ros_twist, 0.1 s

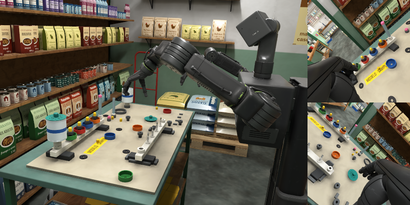R 364 -450 284, 0 0 -100, 100 0 0, 81, tips 13 -10 103, 18 89 104, 3 90 105, -11 90 102, -24 88 86. L 566 -57 298, 0 0 -100, -100 0 0, 77, tips 13 10 103, 16 -89 104, 3 -70 103, -11 -75 103, -23 -81 89. Base. Camera 207 1061 598, 23 -93 -28, -97 -25 5

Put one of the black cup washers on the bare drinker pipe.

right_twist: {linear: {x: 0.000, y: 0.000, z: 0.000}, angular: {x: 0.00, y: 0.00, z: 0.00}}
right_gripper: {position: 0.081}
right_thumb: {thumb_x: 0.000, thumb_y: 0.000, thumb_z: 0.000}
right_index: {index_x: 0.000, index_y: 0.000, index_z: 0.000}
right_middle: {middle_x: 0.000, middle_y: 0.000, middle_z: 0.000}
right_ring: {ring_x: 0.000, ring_y: 0.000, ring_z: 0.000}
right_little: {little_x: 0.000, little_y: 0.000, little_z: 0.000}
left_twist: {linear: {x: 0.000, y: 0.000, z: 0.000}, angular: {x: 0.00, y: 0.00, z: 0.00}}
left_gripper: {position: 0.061}
left_thumb: {thumb_x: 0.000, thumb_y: 0.000, thumb_z: 0.000}
left_index: {index_x: 0.000, index_y: 0.000, index_z: 0.000}
left_middle: {middle_x: 0.008, middle_y: 0.029, middle_z: -0.067}
left_ring: {ring_x: -0.002, ring_y: 0.017, ring_z: -0.154}
left_little: {little_x: 0.015, little_y: 0.119, little_z: -0.213}
cmd_vel: {linear: {x: 0.000, y: 0.000}, angular: {z: 0.00}}
